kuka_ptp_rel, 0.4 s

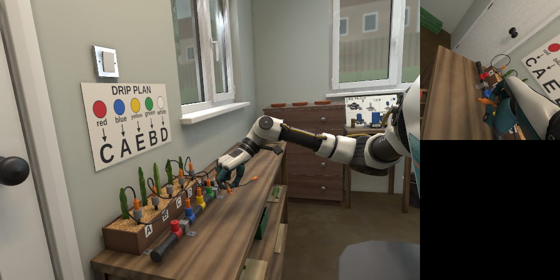R joints 25 62 106 97 -67 -50, 526 -354 104, 27 14 -95, 46 85 26, 1, tips 18 35 106, 18 57 108, 7 45 63, -11 43 56, -22 42 50. Torso joints 188. Base. Camera 191 327 409, 48 -86 -18, -88 -47 -8

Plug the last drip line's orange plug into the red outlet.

PTP_REL {A1 0.95, A2 -17.43, A3 10.87, A4 -25.03, A5 -0.65, A6 -7.49}
GRIP(0.0)
SET_thumb({thumb_x -0.9, thumb_y -5.6, thumb_z 5.1})
SET_index({index_x -1.1, index_y 5.1, index_z 5.3})
SET_middle({middle_x 0.0, middle_y 0.8, middle_z -1.7})
